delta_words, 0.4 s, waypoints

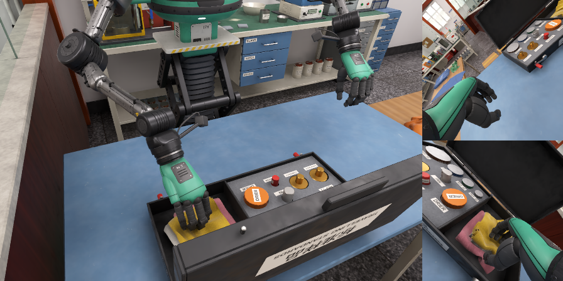R -34 504 389, 3 100 -4, 58 -5 -81, 37, tips 15 22 124, 21 72 125, 4 75 125, -12 72 122, -27 73 109. L 408 402 734, 0 100 -1, -27 1 96, 24, tips 15 -27 124, 21 -67 126, 4 -66 125, -13 -67 122, -28 -68 109. Base. Camera 546, 0 61 79, 100 -1 0

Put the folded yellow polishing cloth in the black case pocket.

R right 0 close 8t500509499i500494499m500497500r500495500l500495500 L right 0 open 1t500500500i500501499m500500500r500500500l500500500 B500500500
